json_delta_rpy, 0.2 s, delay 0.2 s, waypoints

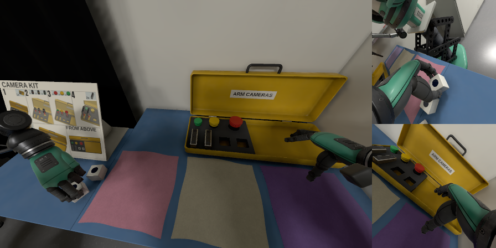R 438 -287 868, 21 5 -98, 96 15 21, 96, tips 15 -12 123, 21 106 124, 4 106 125, -13 107 122, -28 104 102. L 279 381 819, -1 0 -100, 54 84 -1, 36, tips 15 -19 124, 24 -70 125, 7 -70 125, -10 -41 57, -21 -41 52. Base. Head 8 30. Camera 191 13 1207, 72 12 -69, 14 -99 -3

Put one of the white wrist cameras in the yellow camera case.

{"right": {"position": {"x": 0.2, "y": -0.1, "z": -0.2}, "rotation": {"roll": -0.1, "pitch": -0.1, "yaw": 0.0}, "thumb": {"thumb_x": 0.0, "thumb_y": 0.1, "thumb_z": 0.0}, "index": {"index_x": 0.0, "index_y": -0.1, "index_z": 0.0}, "ring": {"ring_x": 0.0, "ring_y": -0.1, "ring_z": 0.0}}, "left": {"position": {"x": 8.7, "y": -30.5, "z": 29.6}, "rotation": {"roll": -0.1, "pitch": 0.1, "yaw": -0.1}, "grip": 0.24, "thumb": {"thumb_x": 1.7, "thumb_y": -24.8, "thumb_z": -5.6}, "index": {"index_x": -2.1, "index_y": 9.9, "index_z": -2.3}, "middle": {"middle_x": -0.7, "middle_y": 12.8, "middle_z": -4.2}, "ring": {"ring_x": -0.9, "ring_y": -1.6, "ring_z": -1.4}, "little": {"little_x": -0.3, "little_y": -1.7, "little_z": -1.6}}, "base": {"forward": 0.0, "left": 0.1, "turn_left": 0.0}, "head": {"pan": -0.1, "tilt": 0.0}}
